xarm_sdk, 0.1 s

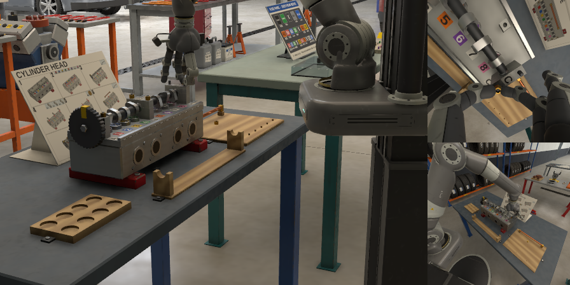R 488 -381 197, 3 -4 -100, 44 -89 5, 8, tips 0 -18 157, 30 98 176, 0 13 160, -30 103 173. Base. Camera 327 1646 614, 3 -96 -29, -100 -3 -1
arm.set_servo_cartesian([488.3, -381.4, 197.4, 177.1, -0.2, 26.5])
arm.set_gripper_position(43)
arm.move_thumb(0.0, -17.8, 156.6)
arm.move_index(30.3, 97.6, 175.5)
arm.move_middle(0.0, 13.1, 159.8)
arm.move_ring(-30.3, 103.0, 173.4)
base.move(0.0, 0.0, 0.0)

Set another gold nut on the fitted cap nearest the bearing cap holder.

arm.set_servo_cartesian([488.3, -382.5, 196.3, 177.1, -0.2, 26.6])
arm.set_gripper_position(0)
arm.move_thumb(0.0, -15.8, 155.7)
arm.move_index(30.3, 97.3, 175.7)
arm.move_middle(0.0, 9.1, 158.3)
arm.move_ring(-30.3, 105.4, 171.9)
base.move(0.1, 0.0, 0.0)
